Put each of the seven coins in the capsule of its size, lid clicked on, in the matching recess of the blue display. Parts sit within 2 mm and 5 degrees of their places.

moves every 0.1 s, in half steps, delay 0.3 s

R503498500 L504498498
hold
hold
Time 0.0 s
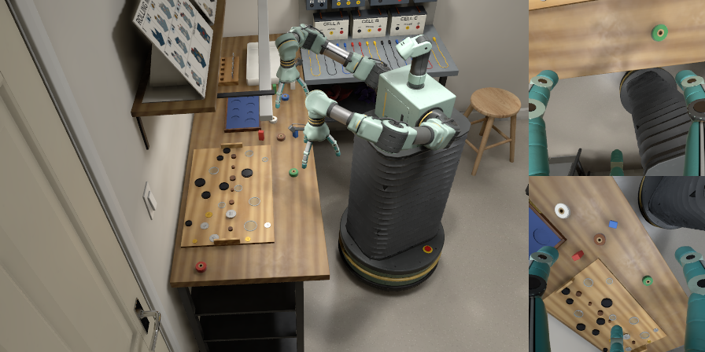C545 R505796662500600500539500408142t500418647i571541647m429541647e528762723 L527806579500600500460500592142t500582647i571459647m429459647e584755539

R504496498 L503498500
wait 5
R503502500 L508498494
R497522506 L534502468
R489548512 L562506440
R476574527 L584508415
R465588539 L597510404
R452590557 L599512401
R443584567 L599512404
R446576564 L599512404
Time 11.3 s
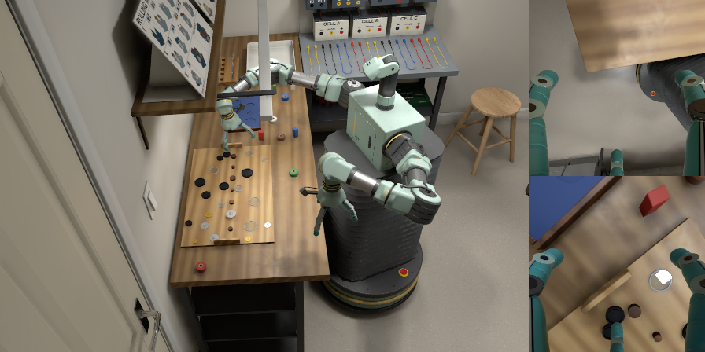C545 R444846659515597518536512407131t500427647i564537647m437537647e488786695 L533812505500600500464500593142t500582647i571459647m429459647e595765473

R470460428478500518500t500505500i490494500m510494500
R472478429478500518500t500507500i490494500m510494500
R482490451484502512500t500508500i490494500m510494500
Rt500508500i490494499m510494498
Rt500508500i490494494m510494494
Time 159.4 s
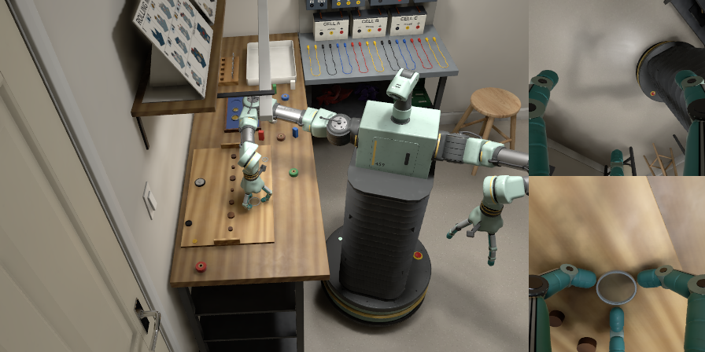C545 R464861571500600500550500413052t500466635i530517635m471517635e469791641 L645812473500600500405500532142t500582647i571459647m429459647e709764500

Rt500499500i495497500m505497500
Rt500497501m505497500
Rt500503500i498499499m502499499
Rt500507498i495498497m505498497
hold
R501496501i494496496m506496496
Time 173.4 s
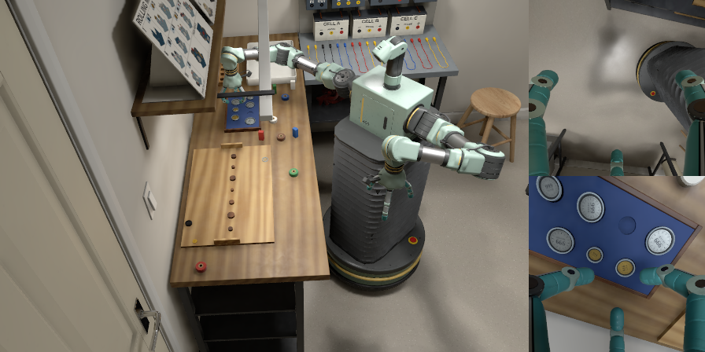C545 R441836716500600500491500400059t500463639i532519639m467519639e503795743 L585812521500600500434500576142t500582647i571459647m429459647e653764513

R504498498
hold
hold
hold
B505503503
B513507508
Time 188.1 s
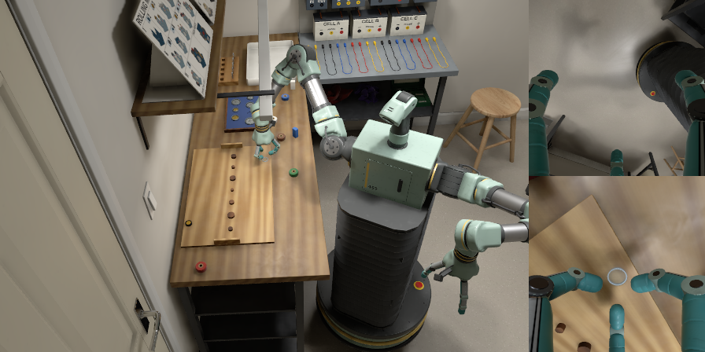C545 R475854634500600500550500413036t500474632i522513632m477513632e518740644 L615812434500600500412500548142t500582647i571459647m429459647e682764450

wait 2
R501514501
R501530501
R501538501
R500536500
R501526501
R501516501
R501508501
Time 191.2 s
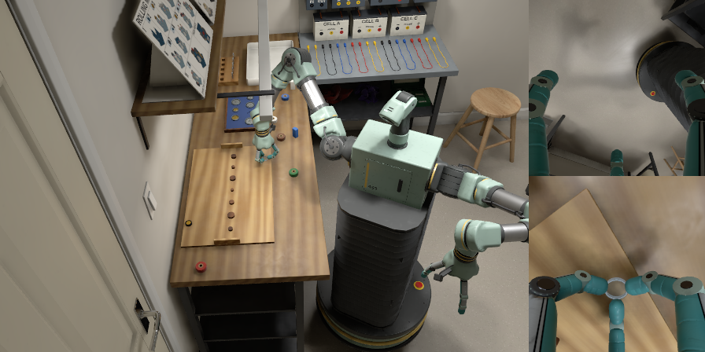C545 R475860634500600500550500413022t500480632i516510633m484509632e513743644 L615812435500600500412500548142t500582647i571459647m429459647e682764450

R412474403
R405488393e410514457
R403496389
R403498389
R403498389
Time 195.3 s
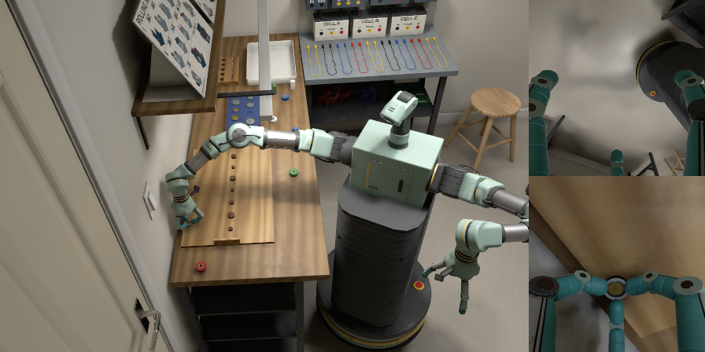C545 R398860545499600499550500413022t500480631i516509632m484509632e456777577 L615812434500600500412500548142t500582647i571459647m429459647e682764450

R503496503
R502490504
R503484503t500504499i494496497m506497497
R503478503t500503499i495497498m504498498
R503468503
R504450504500506500500
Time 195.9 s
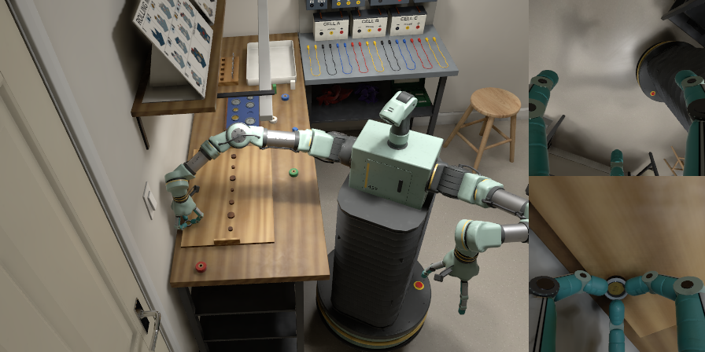C545 R398860545500600500550500413022t500480631i516510632m484509631e456776577 L615812434500600500412500548142t500582647i571459647m429459647e683764450

R507434507500512500500
R518416519500518500500
R529404537500520500500
R546408560500520500500e529438582
R560422577501520499500e535446601
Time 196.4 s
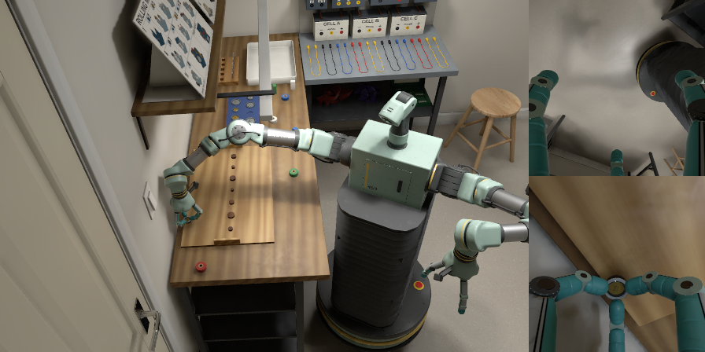C545 R398855546500600500548500413022t500481631i516510632m484509632e457773579 L615812435500600500412500548142t500582647i571459647m429459647e683764450

R569444591501520499500e540456614
R573464595501520499500
R569480588501520499500
R559492575501520499500
R541496550t500502499
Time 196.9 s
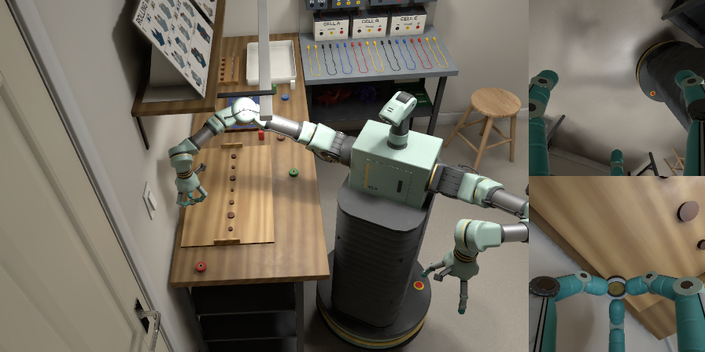C545 R406838557500600499535499406022t500481631i516510632m484509632e463761595 L615812435500600500412500548142t500582647i571459647m429459647e683764450

hold
hold
hold
hold
hold
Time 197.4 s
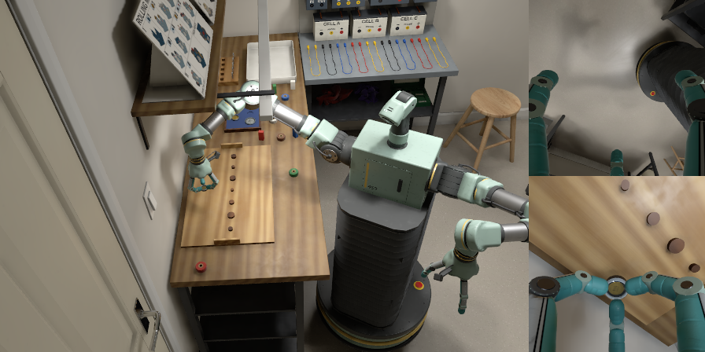C545 R416836570500600499524499403022t500481631i516510632m484509632e470757611 L615812435500600500412500548142t500582647i571459647m429459647e683764450

hold
hold
R504496501
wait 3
B500500499
B496498492
B489494480
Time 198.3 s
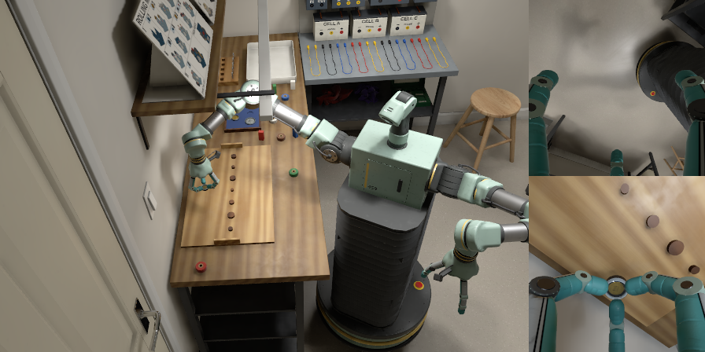C545 R416836571501600500524500403022t500481631i516510632m484509632e470756611 L615812435500600500412500548142t500582647i571459647m429459647e683764450

B480490464
B472487450
B465485439
B460483431
B458482425
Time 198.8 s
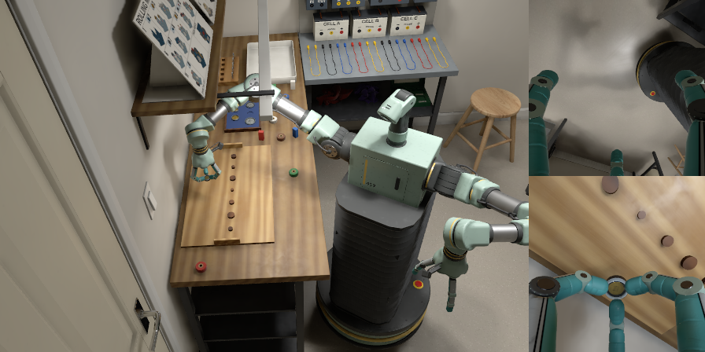C545 R418836589501600501517500401022t500481631i516510632m484509632e474756622 L606812439500600501416500555142t500582647i571459647m429459647e677764450

B457481423
B458482424
B461483430
B465485438
B471487449
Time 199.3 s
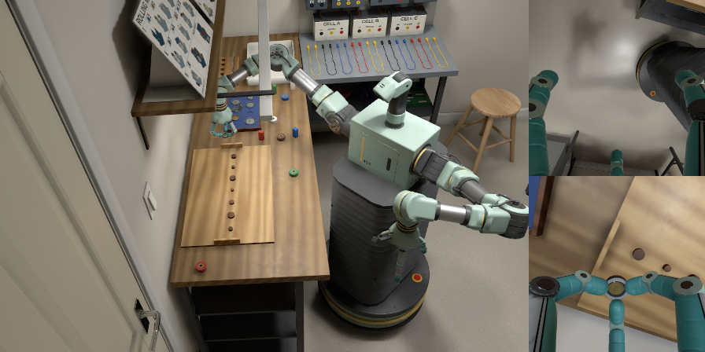C545 R435836657501600500491500400022t500481632i516510632m484509632e496756673 L579811464500600500433500574142t500582647i571459647m429459647e651764456

B479490462
B488494478
hold
hold
hold
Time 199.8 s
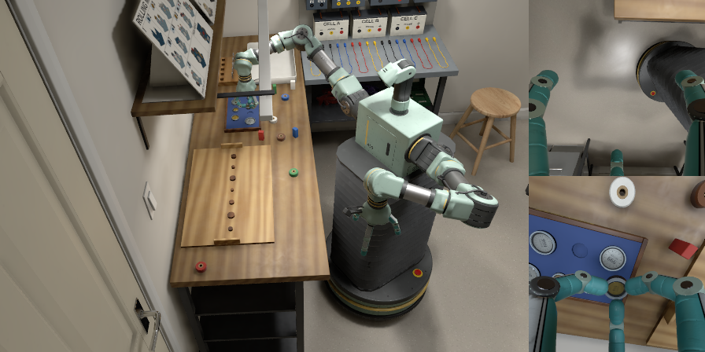C545 R459836702500600499473499404022t500480632i516510632m484509632e524756709 L564811486500600500448500585142t500582647i571459647m429459647e631764465

hold
hold
hold
R504496501
hold
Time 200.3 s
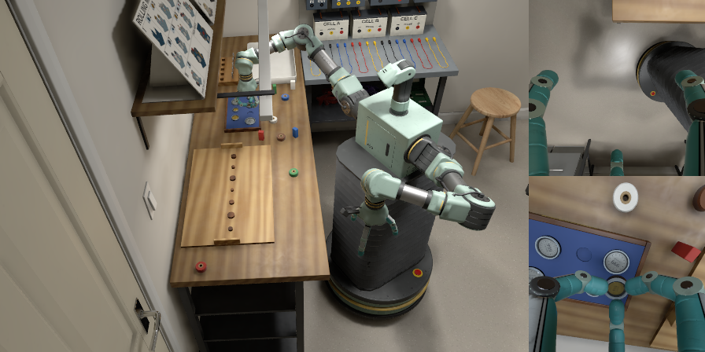C545 R459836703501600500472500404022t500480632i516510632m484509632e526756711 L563812486500600500448500586142t500582647i571459647m429459647e630764466

hold
hold
hold
R500516527500506500500
R499538552500514500500
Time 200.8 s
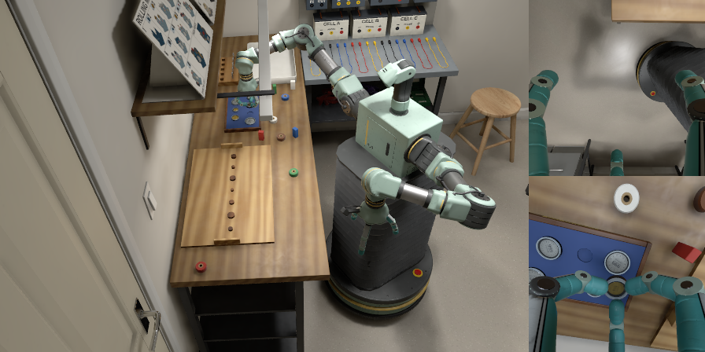C545 R459836703500600500473500404022t500480632i516510632m484509632e526756711 L563812486500600500448500586142t500582647i571459647m429459647e630764466

R496558574500520500500
R496566580501522501500
R497564567501522501500t500502500i495496497
R500558548501520501500
R501538525501514501500
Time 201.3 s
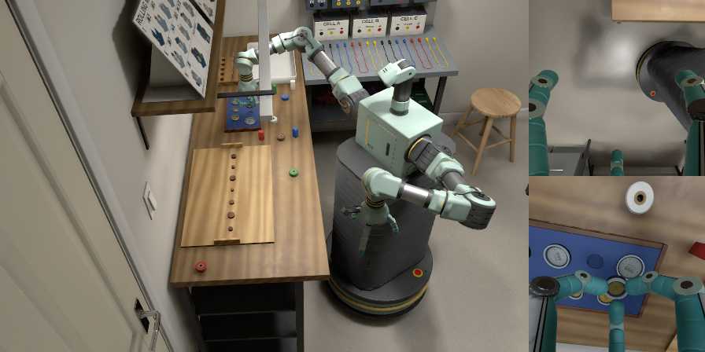C545 R458842711501600499466500406022t500480632i516510632m484509632e525760713 L563812486500600500448500586142t500582647i571459647m429459647e630764466

R502520513
hold
hold
hold
R503512500
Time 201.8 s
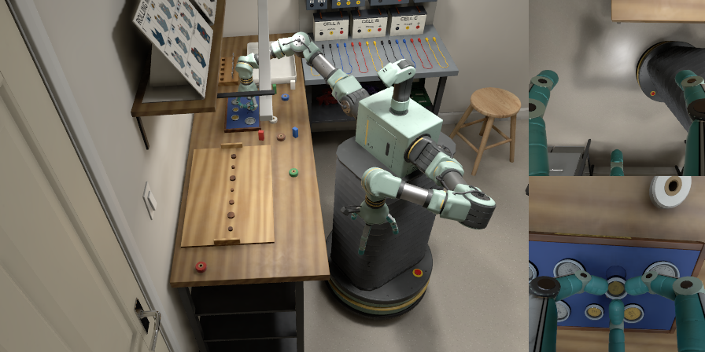C545 R457851718500600500456500410022t500480632i516509632m484509632e524768715 L563812486500600500448500586142t500582647i571459647m429459647e630764466

R501526499
R501532499
R501528499
R503522497
R504516498
R504512498
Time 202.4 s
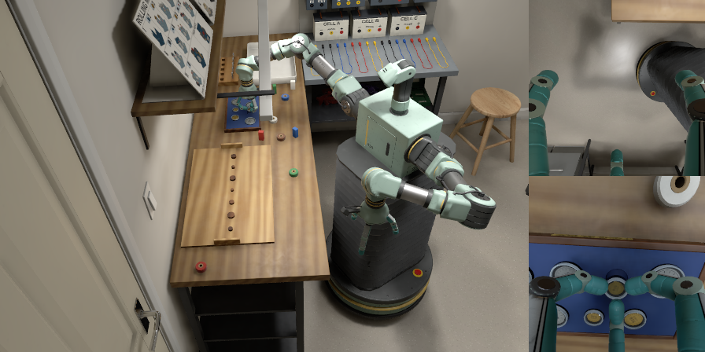C545 R457855719500600500456500410022t500480632i516509632m484509632e523770715 L563812486500600500448500586142t500582647i571459647m429459647e630764466

R503510500
hold
R503502500
hold
Rt500503499
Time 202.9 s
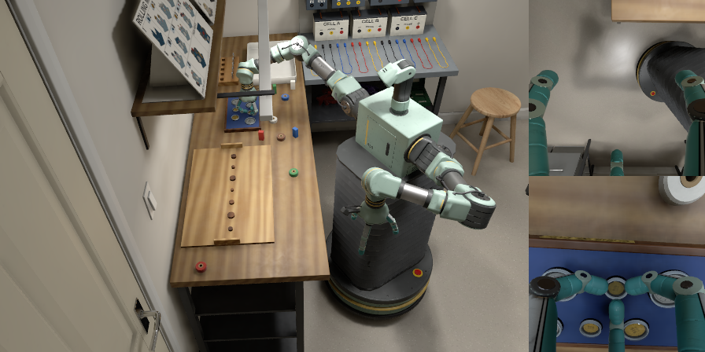C545 R457859718500600500456500410022t500480632i516509632m484509632e522772716 L563812486500600500448500586142t500582647i571459647m429459647e630764466

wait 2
Rt500501500i497498499m502499499
Rt500499500i499500500m500499500
R503498500t500498500i501501500m499501500
Rt500497500i503502500m497502500
Rt500495500i504502500m496503500
Rt500492501i507504500m493504500
R503494500t500491501
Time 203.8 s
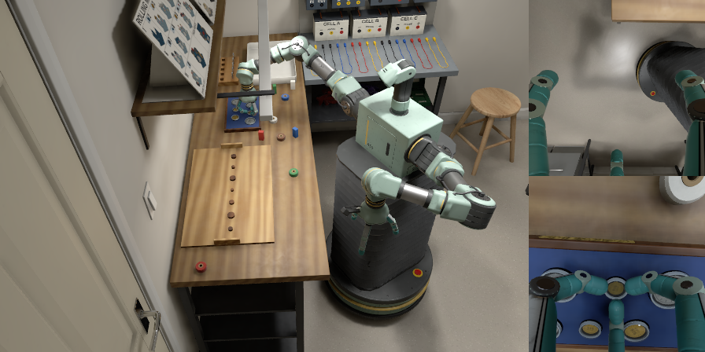C545 R457859718500600500456500410022t500480632i516509632m484509632e522773716 L563812486500600500448500586142t500582647i571459647m429459647e630764466

R504488501t500490503
R506480503t500491503
R506470500t500498501
R505450497t500503500m499501501
R508428494
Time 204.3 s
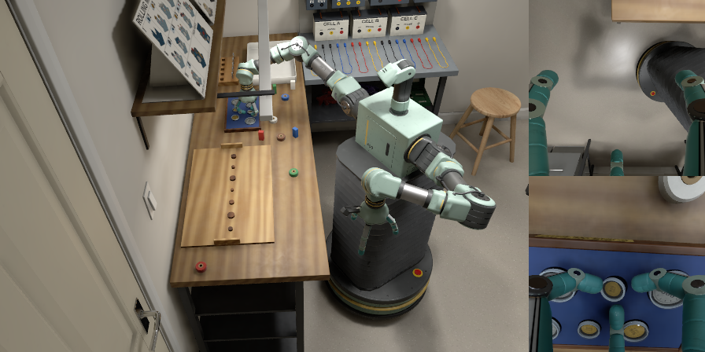C545 R457859718500600500456500410037t500474631i523513632m477513632e522773716 L563812486500600500448500586142t500582647i571459647m429459647e630764466

R519402488
R536386478
R560384463
R582398450
R603424439e588420501
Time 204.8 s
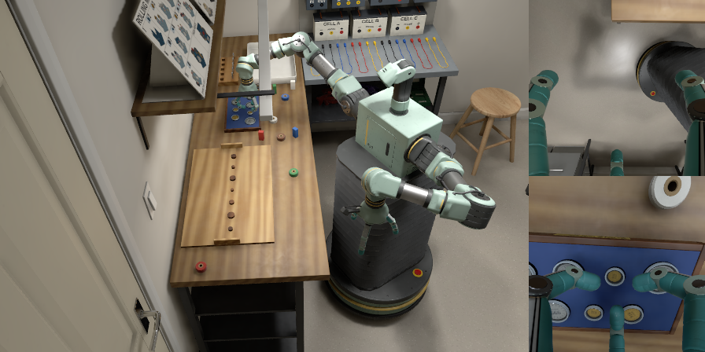C545 R458849718500600500456500410041t500471633i524514632m476514633e524766715 L563812486500600500448500586142t500582647i571459647m429459647e630764466

R611448433
R607470435
R590484444
R563494462
hold
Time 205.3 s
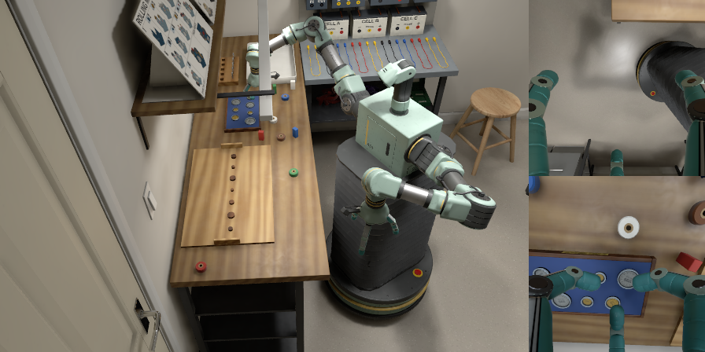C545 R471832710499600500456500410041t500471633i524514632m476514633e540748714 L563812486500600500448500586142t500582647i571459647m429459647e630764466

hold
R504498498499500499500
hold
hold
hold
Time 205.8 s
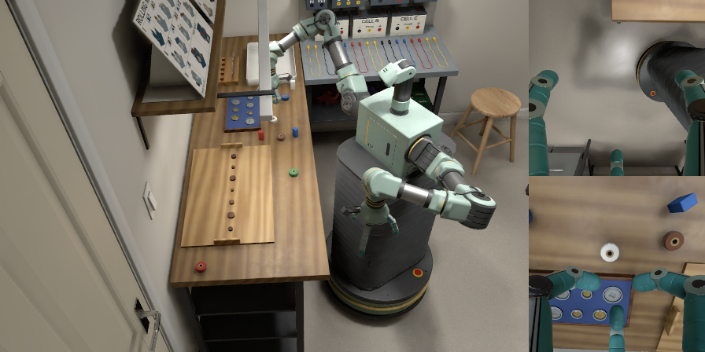C545 R485830701500600500456500410041t500471633i524514632m476514633e549743714 L563812486500600500448500586142t500582647i571459647m429459647e630764466

hold
hold
hold
hold
hold
